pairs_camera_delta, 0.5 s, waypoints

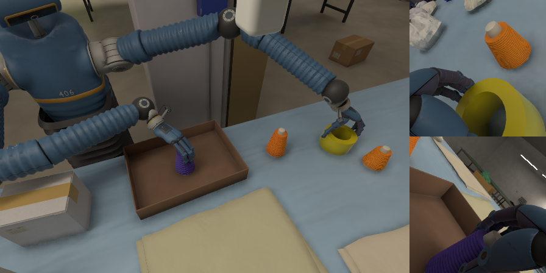R -84 76 838, 31 81 50, 70 17 -69, 63, tips 16 4 144, 23 81 142, 6 84 142, -10 78 137. L 572 -7 916, 2 68 73, -100 2 2, 115, tips 18 21 140, 23 -108 143, 6 -109 144, -10 -103 138. Camera 733, -2 -69 -73

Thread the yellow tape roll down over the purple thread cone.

R: position x=+0 y=+0 z=-1 rotation rx=+0.0 ry=+0.1 rz=-0.1 grip=-1 thumb thumb_x=+0 thumb_y=-1 thumb_z=+0 index index_x=+0 index_y=+1 index_z=+0 middle middle_x=+0 middle_y=+1 middle_z=+0 ring ring_x=+0 ring_y=+1 ring_z=+0 | L: position x=+0 y=-13 z=-15 rotation rx=+0.0 ry=-0.1 rz=+0.1 grip=-16 thumb thumb_x=+0 thumb_y=-14 thumb_z=+3 index index_x=-1 index_y=+11 index_z=+2 middle middle_x=+0 middle_y=+7 middle_z=+0 ring ring_x=+1 ring_y=+4 ring_z=+0
